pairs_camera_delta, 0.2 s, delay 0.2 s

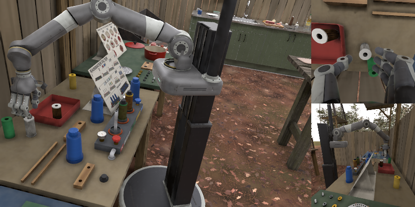R -603 26 1185, -11 87 48, -19 46 -87, 62, tips 0 -44 176, 30 41 178, 0 42 179, -30 41 178. Base. Camera 813, 12 -87 -48

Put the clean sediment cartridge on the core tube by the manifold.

position x=-6 y=+5 z=-5 rotation rx=-0.1 ry=-0.3 rz=+0.4 grip=+1 thumb thumb_x=+0 thumb_y=-1 thumb_z=+0 index index_x=+0 index_y=+0 index_z=+0 middle middle_x=+0 middle_y=+0 middle_z=+0 ring ring_x=+0 ring_y=+0 ring_z=+0 | base forward=+0 left=+0 turn_left=+0.0
